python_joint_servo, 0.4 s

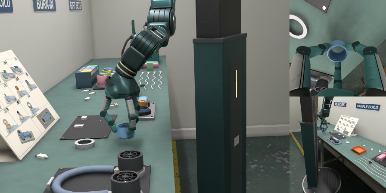R joints -110 27 60 -39 -82 -95, -13 455 52, -1 -1 -100, -88 -48 2, 43, tips 0 -30 151, 25 15 151, -27 15 151. Torso joints 765. Base. Camera -669 1327 379, 54 -81 -21, -84 -55 -5
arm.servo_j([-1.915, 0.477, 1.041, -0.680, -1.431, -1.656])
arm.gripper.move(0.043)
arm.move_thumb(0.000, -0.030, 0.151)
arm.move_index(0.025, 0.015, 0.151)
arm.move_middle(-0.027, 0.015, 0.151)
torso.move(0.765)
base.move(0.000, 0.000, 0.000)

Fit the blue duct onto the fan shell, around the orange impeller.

arm.servo_j([-1.864, 0.157, 1.643, -0.664, -1.713, -1.775])
arm.gripper.move(0.029)
arm.move_thumb(0.000, 0.004, 0.134)
arm.move_index(-0.013, -0.008, 0.124)
arm.move_middle(0.014, -0.009, 0.121)
